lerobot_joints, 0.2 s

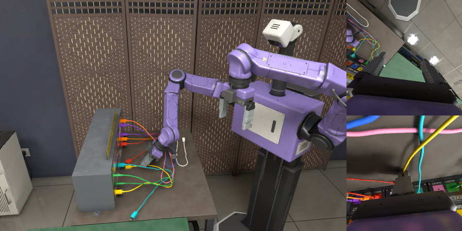R joints 110 57 44 114 -113 -75 127, 547 -334 20, 52 -32 -79, 53 85 0, 3. L joints 151 23 65 88 5 -120 97, 418 75 409, 0 0 -100, 0 100 0, 94. Torso joints 750. Camera 1051 575 821, -53 -71 -46, -81 59 1
{"right_j1.pos": 110.0, "right_j2.pos": 57.1, "right_j3.pos": 44.3, "right_j4.pos": 113.9, "right_j5.pos": -113.4, "right_j6.pos": -74.8, "right_j7.pos": 127.0, "right_grip.pos": 3, "left_j1.pos": 150.7, "left_j2.pos": 23.3, "left_j3.pos": 64.7, "left_j4.pos": 88.1, "left_j5.pos": 4.7, "left_j6.pos": -120.4, "left_j7.pos": 96.6, "left_grip.pos": 100, "t1.pos": 750.1}

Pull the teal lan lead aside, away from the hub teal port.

{"right_j1.pos": 111.3, "right_j2.pos": 59.6, "right_j3.pos": 42.5, "right_j4.pos": 119.7, "right_j5.pos": -111.7, "right_j6.pos": -83.3, "right_j7.pos": 137.8, "right_grip.pos": 0, "left_j1.pos": 150.7, "left_j2.pos": 23.3, "left_j3.pos": 64.7, "left_j4.pos": 88.1, "left_j5.pos": 4.6, "left_j6.pos": -120.3, "left_j7.pos": 96.6, "left_grip.pos": 100, "t1.pos": 750.2}
